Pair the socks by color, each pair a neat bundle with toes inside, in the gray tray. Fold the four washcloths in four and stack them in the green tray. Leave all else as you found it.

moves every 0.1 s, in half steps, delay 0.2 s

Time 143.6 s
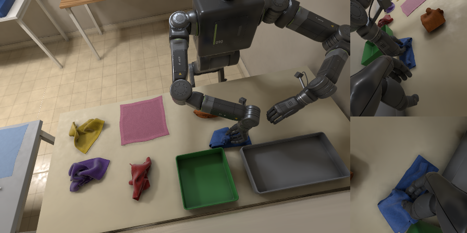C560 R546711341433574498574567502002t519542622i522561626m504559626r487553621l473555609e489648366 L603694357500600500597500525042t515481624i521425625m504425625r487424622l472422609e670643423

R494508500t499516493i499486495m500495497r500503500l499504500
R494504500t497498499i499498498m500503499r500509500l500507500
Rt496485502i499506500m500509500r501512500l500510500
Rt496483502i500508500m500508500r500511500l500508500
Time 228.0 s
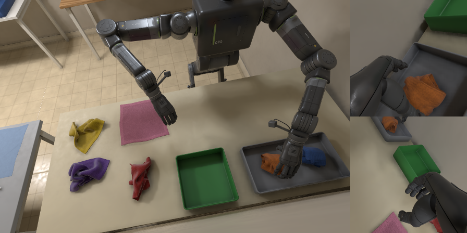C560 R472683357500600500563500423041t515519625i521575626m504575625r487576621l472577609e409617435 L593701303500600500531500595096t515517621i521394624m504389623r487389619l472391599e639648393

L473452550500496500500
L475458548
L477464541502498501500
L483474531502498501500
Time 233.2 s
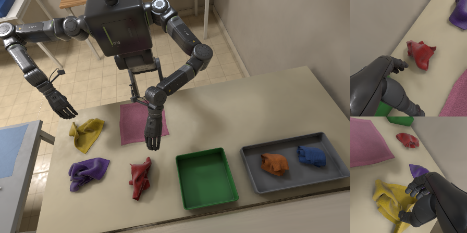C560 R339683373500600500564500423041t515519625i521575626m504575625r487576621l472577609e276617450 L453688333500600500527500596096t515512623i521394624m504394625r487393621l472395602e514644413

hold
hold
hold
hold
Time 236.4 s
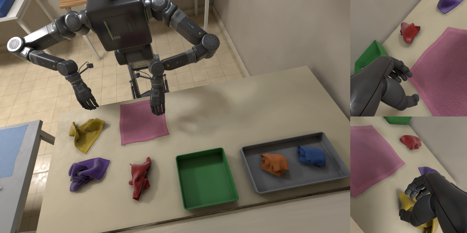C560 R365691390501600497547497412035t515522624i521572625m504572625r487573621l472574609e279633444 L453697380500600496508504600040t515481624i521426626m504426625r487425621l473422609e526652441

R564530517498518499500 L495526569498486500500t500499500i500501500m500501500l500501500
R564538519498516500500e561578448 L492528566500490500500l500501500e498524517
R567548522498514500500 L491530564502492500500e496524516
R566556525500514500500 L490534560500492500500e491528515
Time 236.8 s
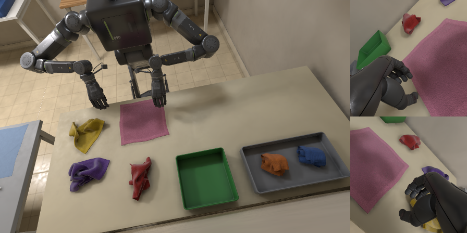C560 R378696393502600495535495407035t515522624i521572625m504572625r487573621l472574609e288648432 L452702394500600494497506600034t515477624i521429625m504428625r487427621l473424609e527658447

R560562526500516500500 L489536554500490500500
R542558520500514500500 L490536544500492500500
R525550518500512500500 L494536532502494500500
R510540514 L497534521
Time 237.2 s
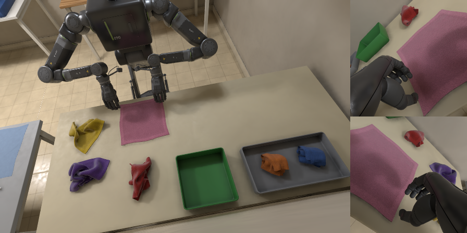C560 R390708397502600495525495403035t515522624i521572625m504572625r487573621l472574609e302665425 L450709406500600494491506599035t515478624i521428625m504428625r487427621l473425609e526664451

R504532509 L498530515500498500500
R501518504 L498520507
hold
L500500500
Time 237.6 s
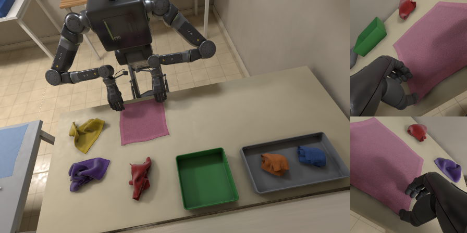C560 R392716400501600495521495402035t515522624i521572625m504572625r487573621l472574609e307672427 L449716411500600495489505599035t515478624i521428625m504428625r487427621l473425609e524668454

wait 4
R498500499
hold
L498498500
hold
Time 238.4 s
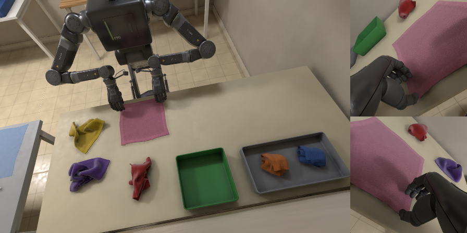C560 R392716400502600495522495403035t515522624i521572625m504572625r487573621l472574609e306672427 L449716411500600495489505599035t515478624i521428625m504428625r487427621l473425609e524669454

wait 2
R500500500 L500500500
R500504500 L500504498
R500506500 L500506498
R500506500 L500506500
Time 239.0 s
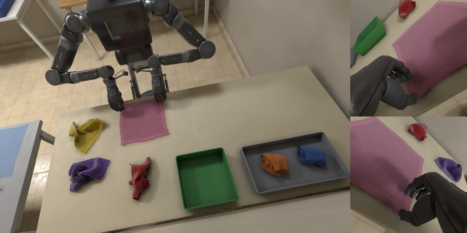C560 R392716400501600495522495402035t515522624i521572625m504572625r487573621l472574609e306672427 L449716411500600495489505599035t515478624i521428625m504428625r487427621l473425609e524669454

R502506500 L502506500
R502506500 L502506500
R500506500 L502506500
R500506500 L500506500
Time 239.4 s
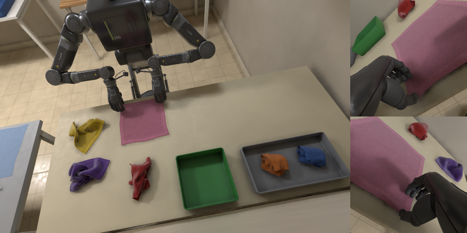C560 R392718400501600495522495402035t515522624i521572625m504572625r487573621l472574609e306672428 L449718411500600495489505599035t515478624i521428625m504428625r487427621l473425609e524669455

R500506498 L500506500
R500506500 L500506500
R500508500 L500506500
Rt500499500
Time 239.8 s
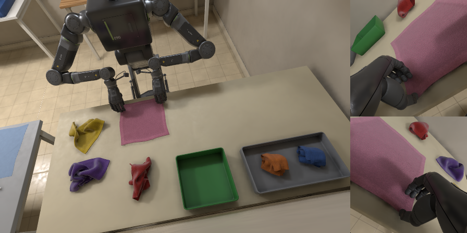C560 R392719400501600495522495402035t515522624i521572625m504572625r487573621l472574609e306673428 L449719410500600494489506599035t515478624i521428625m504428625r487427621l473425609e524670455

R500506498t500500501r500495500l500496500 L500506498t501497500i500502500m500501500r500505500l500505500
R499506496t501512498i500494499m500497499r500494500l500495500 L501504496t501488498i500507499m500504499r500507500l500507500
R500506494t502524493i500487497m500494498 L500504494t502477494i500512497m500506498
R500506494498500500500t503531489i500483496m500491498r500497500l500497500 L500504494498500499500t503470489i500517495m500509497r500504500l500504500
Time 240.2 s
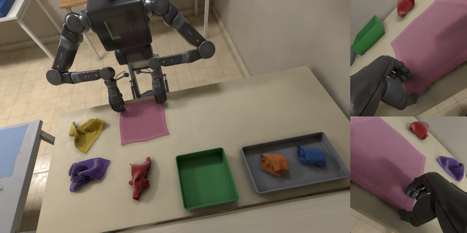C560 R392719400502600495522495402035t515522624i521572625m504572625r487572622l472573609e306673428 L449719411500600494489505599034t514477624i521429625m504429625r487429621l473427609e524670455

R500502494i499487496m500492498r500497500l500496500 L500502494t503477491i499514496m500508498r500504500l500503500
R501502496498500500500t501512495i499490497m500494499r500496500l500495500 L501502496i499510497m500507499r500504500l500504500
R501502496t501512495m500495499r500496500l500496500 L501502496498500500500i499511497m500505500r500504500l500504500
R501504496498500500500t502513495i500488497m500495500r500496500l501496500 L501504496t502488495i500512497m500505500r500504500l500504500
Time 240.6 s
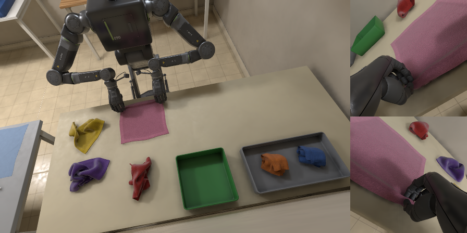C560 R392720399501600494522494403002t517545618i521561623m504564623r487566621l472568609e307673428 L449720409501600494489506599000t516454618i521440623m504438623r487436621l473433609e523670455

R501504496m500495499r500497500 L503504495t502487494i500513496m500505499r500504500l500504500
R500506494t502514494i500486496m500494499r500497500l500497500 L502504493500500500500t502485494i500514496m500505499r500504500l500504500
R500506494500500500500t502515493r500497500l500497500 L502506493t502485493i499514495m500505498r500503500l500504500
R500506494t502516493i499485495m500494499r500497500 L502506493498500499500t503485493i499514494m500505498r500503500
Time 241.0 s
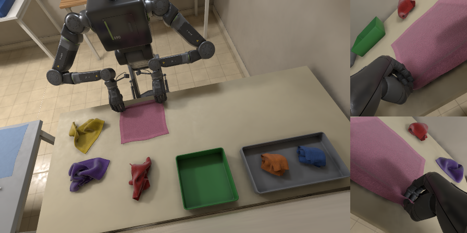C560 R393720398501600493522493403001t517545619i521561624m504561623r487561621l473563609e307673428 L449720409500600493489507599000t516454619i521441624m504442623r487441622l472439609e524670455

R500506494500502500500l500498500 L502504493t503486493i499515494m500506498r500503500l500503500
R500506492500502500500t502518492i499485495m501494498r500498500l500498500 L502504493
R500506494500500500500i499484495m501494498r500498500
Ri500483494 L501506496t503485493i498515494m501505498r500501500l500501500
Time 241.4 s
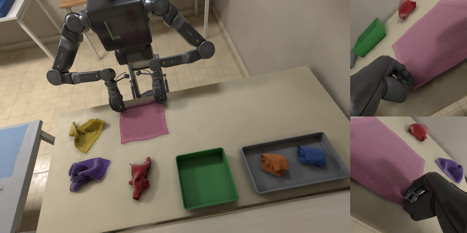C560 R393720397502600492521492403000t517545620i521561625m504559624r487558622l472560609e307673428 L449720408501600491489509599000t515450618i521443624m504444623r487445622l472443609e524670455

Rt502519491m500493497l500499500 Lm501505498r500501500
R500504498i499483493r500499500l500498500 Lm501506498r500501500l500501500
Rm500493497 Lt504484492i500516493r500502500l500502500
Ri499482493r500499500
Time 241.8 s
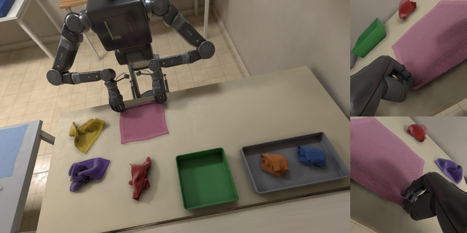C560 R393720397502600491521491403000t517545620i522560625m504559624r487556622l472558609e307673428 L449720407501600491489509599000t514450619i520443625m504445623r487447622l472445609e523670455

L502506500m500506498
hold
Rt502520490i498482493m500492497 Li497516494
Lt503484491m500506497
Rr500499500 L502502500t503483491i497516493r500501500l500501500
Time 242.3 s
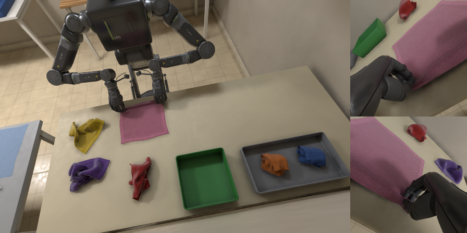C560 R393720396502600491521491403000t517545620i522560625m504558624r487555622l472556609e307673428 L449720407501600491489509599000t516450619i523444625m504446624r487448622l472447609e523670455

L502498500i497516493
L502492500m501506498
L500486500i497517493r500501500
L500484498t503482491l500501500
L499482496r500501500
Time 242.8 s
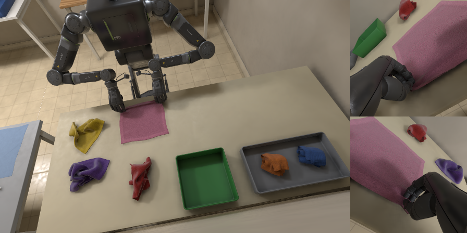C560 R393720396502600491522491403000t517545620i521561625m503558624r487554622l472556609e307673428 L449719407501600491489509599000t515450620i522445625m504447623r487449622l472447609e524670455

L500484498i499517492m501506497
L500488498r500501500l500501500
Lt504484491i496516493r500499500l500499500
Li494507497
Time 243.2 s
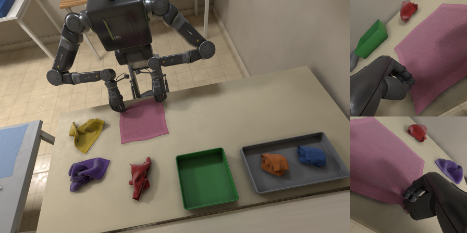C560 R393720396502600491522491403000t517545620i521561625m503558624r487554622l472556609e307673428 L449716407501600491489509599000t515448619i524447625m504448624r487450622l472448609e524669454

R500500498500500500500 Li496507497
Lt504488493i498510495m500507497
Ri499481493l500499500 Lt503489492i499510496
R500500500
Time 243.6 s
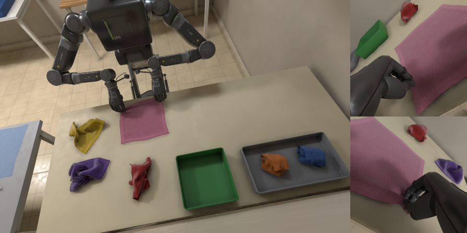C560 R393720396502600491522491403000t517545620i521561625m503558624r487554622l472556609e307673428 L450715407501600491489509599000t514443617i522452623m504447624r487449622l472447609e524669454

Lt502489492i499509497
Rt502521490m501492497 Lt502489492
Lt500496495i499502499m500501499r500496501l500496500
Rr500499500 Lt498517504i499488504m499489502r500485501l499486501
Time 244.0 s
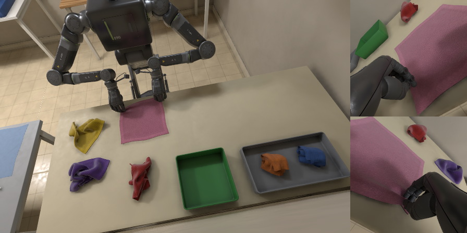C560 R393720396502600491522491403000t516545621i520560626m503558625r487554622l472555609e307673428 L449715407501600491489509599000t515443616i525455623m504449624r487449622l472447609e524669454

Rt502521489i499480492l500499500 L499498502t497534507i500471505m499477502r500475501l499479501
Rm501491496 L499500502502500500500t498535507i501470504m500480502r501483499l500483500
Ri500480492 L497500503t499528504i500483501m501486500
Lt501513501i499492499m501493500r500495499l501493499
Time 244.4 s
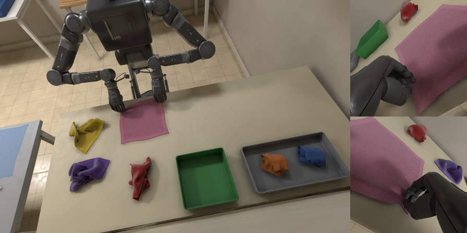C560 R393720396502600491522491403000t516545621i519561626m504558625r487553622l472555609e307673428 L449715407501600491489509599016t513465621i525436628m503433625r487430623l471430611e524669454

L497498503i498497499
L497500503502500501500t501502501i498498499
Rt502522489 L497500503i498500499
L499500502t501500501
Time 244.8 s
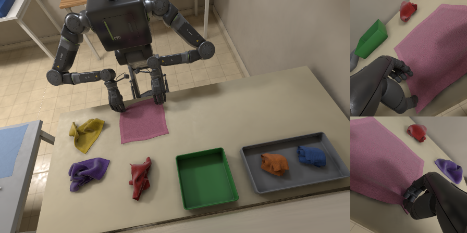C560 R393720396502600491521491403000t517545621i521561626m504558625r487553622l472554609e307673428 L449715408501600492489508599046t513483623i523423627m504423625r488423622l472421610e523669453

L499500504502500500500
L499500504504500499500t501499501i499500500
L499498502
L498498500502500501500i499500499
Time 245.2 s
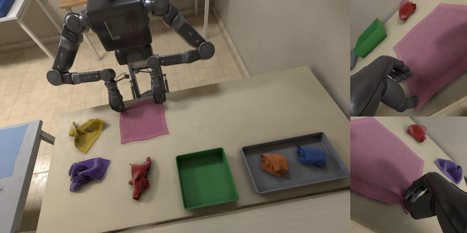C560 R393720396502600491521491403000t517545621i521561626m504558625r487553622l472554609e307673428 L448716408501600494489506599046t514484624i522423626m504423625r488423622l472421609e523670453

L499500502502500501500
L499502502
L499506504502500500500
Rr500499500 L499508502
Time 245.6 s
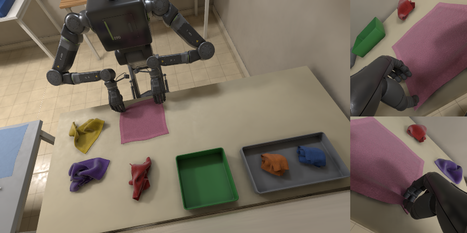C560 R393720396502600491521491403000t517545621i521561626m504558625r487553622l472554609e307673428 L448716409500600496489504599045t514483625i521424625m504423625r488423622l472421609e523670453

L500506502
hold
hold
hold
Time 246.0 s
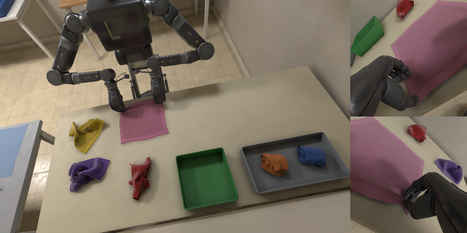C560 R393720396502600491521491403000t517545621i521561626m504558625r487552622l472554609e307673428 L448717410501600496489504599045t514483625i521424625m504423625r488423622l472421609e522670453

hold
L500502500
L500504498
L500506498
L500506500
L500506500
L500506500
